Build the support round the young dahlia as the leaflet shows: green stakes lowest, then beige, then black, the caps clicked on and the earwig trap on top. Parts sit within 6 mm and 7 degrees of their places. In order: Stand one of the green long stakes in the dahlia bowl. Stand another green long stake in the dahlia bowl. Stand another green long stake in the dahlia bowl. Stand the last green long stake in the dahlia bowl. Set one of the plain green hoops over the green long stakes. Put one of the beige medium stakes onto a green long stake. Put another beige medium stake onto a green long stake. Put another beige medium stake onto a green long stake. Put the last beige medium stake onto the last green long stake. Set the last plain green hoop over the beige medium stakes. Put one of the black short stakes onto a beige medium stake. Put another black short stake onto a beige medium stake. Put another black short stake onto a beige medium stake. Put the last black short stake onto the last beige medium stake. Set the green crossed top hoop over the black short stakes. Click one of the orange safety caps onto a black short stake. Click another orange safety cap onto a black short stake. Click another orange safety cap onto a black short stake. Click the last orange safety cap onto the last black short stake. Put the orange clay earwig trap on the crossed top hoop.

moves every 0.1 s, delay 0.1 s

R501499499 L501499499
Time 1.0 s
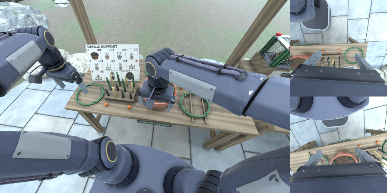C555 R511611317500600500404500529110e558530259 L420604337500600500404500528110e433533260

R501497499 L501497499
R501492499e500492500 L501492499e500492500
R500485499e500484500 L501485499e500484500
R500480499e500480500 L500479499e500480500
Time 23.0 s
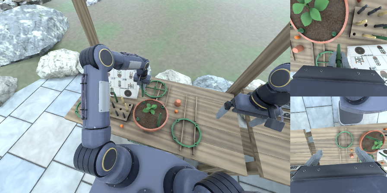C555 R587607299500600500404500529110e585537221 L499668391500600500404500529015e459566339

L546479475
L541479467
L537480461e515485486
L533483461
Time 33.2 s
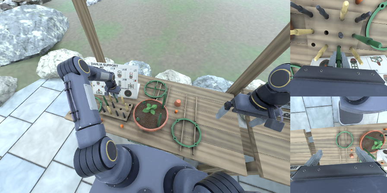C555 R587607299500600500404500529110e585537221 L440698393500600500404500528015e429581342

L501472499
L502457498
L504448494
L510445488
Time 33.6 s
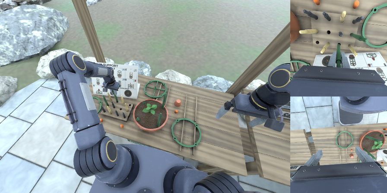C555 R587607299500600500404500529110e585537221 L440684392500600500404500528015e429573338

L517449481
L525455473
L531463466
L534473461
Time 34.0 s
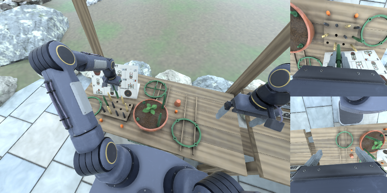C555 R587607299500600500404500529110e585537221 L447665385500600501404500529015e432556326

L537480458
L539487457e507482479
L540491456
L540493455
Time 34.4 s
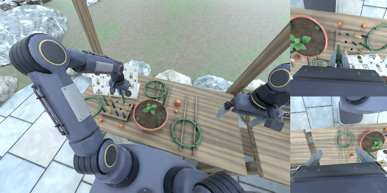C555 R587607299500600500404500529110e585537222 L465655365500600500404500528015e436545315

L539494456
L537496458
L535498461
L524505473
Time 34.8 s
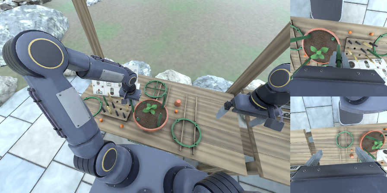C555 R587607299500600500404500529110e585537222 L482653346500600500404500528015e440540309

L514513484
L505515493
L501513498
L499507499
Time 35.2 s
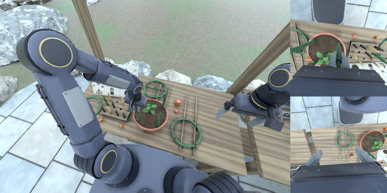C555 R587607299500600500404500529110e585537222 L487659340500600500404500529015e445540311

L499502499
hold
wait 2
L500500499
L500501499
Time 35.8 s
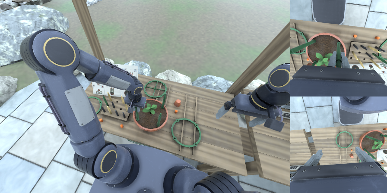C555 R587607299500600500404500529110e585537222 L487660340500600500404500528015e446541312

L499503500
L499504500
L499505500
L499504500
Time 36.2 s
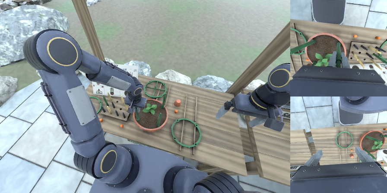C555 R587607299500600500404500529110e585537222 L487662340500600500404500528015e446542313

L499504499
L500504499
L500504499
L500504499
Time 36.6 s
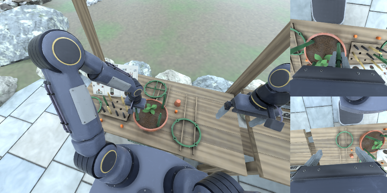C555 R587607299500600500404500529110e585537222 L487664341500600500404500528015e447542315

L500504499
L500504499
L500504499
L499505499
